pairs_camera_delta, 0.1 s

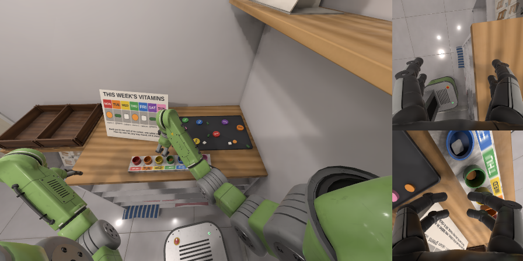R -158 100 727, -18 58 80, -45 68 -59, 33, tips 18 -25 131, 18 25 131, -18 25 131, -18 -24 130. L -560 249 553, -28 60 75, 10 -76 65, 126, tips 18 74 147, 18 -74 147, -18 -74 147, -18 74 147. Base. Camera 696, 0 -65 -76

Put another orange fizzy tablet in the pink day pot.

R: position x=+17 y=-38 z=+33 rotation rx=+0.9 ry=-2.4 rz=-0.6 grip=+1 thumb thumb_x=+0 thumb_y=+0 thumb_z=+0 index index_x=+0 index_y=+0 index_z=+0 middle middle_x=+0 middle_y=+0 middle_z=+0 ring ring_x=+0 ring_y=+0 ring_z=+0 | L: position x=+0 y=+0 z=+0 rotation rx=+0.0 ry=+0.0 rz=+0.0 | base forward=+0 left=+0 turn_left=+0.0
